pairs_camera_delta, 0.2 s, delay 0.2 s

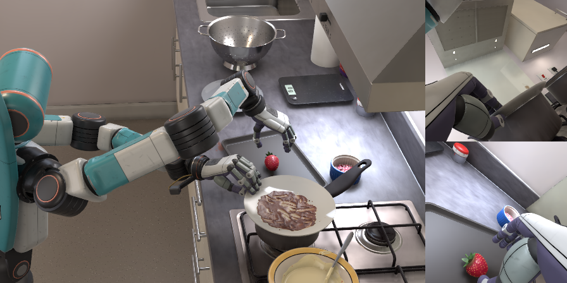R 167 5 1961, -2 81 59, 100 1 3, 57, tips 15 11 122, 21 83 123, 4 84 123, -13 84 119, -27 85 105. L 94 123 1745, 77 63 -8, -41 59 70, 0, tips 15 -43 121, 21 -57 122, 4 -57 122, -12 -59 119, -28 -65 107. Camera 1243, 3 -81 -59

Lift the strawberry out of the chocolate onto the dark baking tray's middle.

R: position x=+2 y=-27 z=-20 rotation rx=-0.1 ry=+0.1 rz=+0.1 grip=+1 thumb thumb_x=+0 thumb_y=+0 thumb_z=+0 index index_x=+0 index_y=+0 index_z=+0 middle middle_x=+0 middle_y=+0 middle_z=+0 ring ring_x=+0 ring_y=+0 ring_z=+0 little little_x=+0 little_y=+0 little_z=+0 | L: position x=+0 y=+0 z=+0 rotation rx=+0.0 ry=-0.1 rz=+0.0 thumb thumb_x=+1 thumb_y=-13 thumb_z=-6 index index_x=-1 index_y=+7 index_z=-2 middle middle_x=+0 middle_y=+4 middle_z=-1 ring ring_x=+0 ring_y=+1 ring_z=+0 little little_x=+0 little_y=-1 little_z=+0
